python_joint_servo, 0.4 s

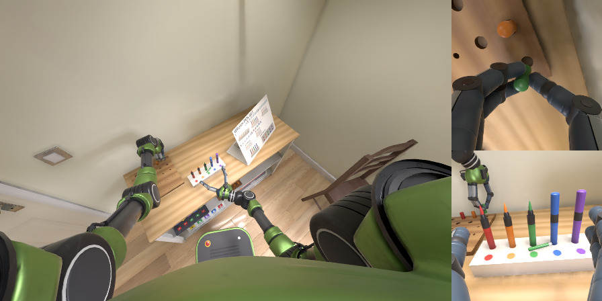R joints -17 -16 80 110 -56 -33, 457 10 132, 89 46 0, 46 -89 0, 126, tips 0 -75 145, 12 74 147, -12 74 147. L joints 12 30 50 12 -46 160, 678 332 62, -7 1 -100, 100 -5 -7, 3, tips 0 10 144, 12 -10 146, -12 -12 146. Torso joints 747. Base. Camera 103 -10 939, 53 -8 -84, -15 -99 0
right.servo_j([-0.295, -0.288, 1.397, 1.921, -0.970, -0.574])
right.gripper.move(0.126)
right.move_thumb(0.000, -0.075, 0.145)
right.move_index(0.012, 0.074, 0.147)
right.move_middle(-0.012, 0.074, 0.147)
left.servo_j([0.205, 0.527, 0.879, 0.206, -0.804, 2.784])
left.gripper.move(0.003)
left.move_thumb(0.000, 0.010, 0.144)
left.move_index(0.012, -0.010, 0.146)
left.move_middle(-0.012, -0.012, 0.146)
torso.move(0.747)
base.move(0.000, 0.000, 0.000)

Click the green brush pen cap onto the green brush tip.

left.servo_j([0.133, 0.404, 1.234, 0.282, -1.085, 2.617])
left.gripper.move(0.000)
left.move_thumb(0.000, -0.005, 0.138)
left.move_index(0.012, 0.003, 0.141)
left.move_middle(-0.012, 0.000, 0.141)
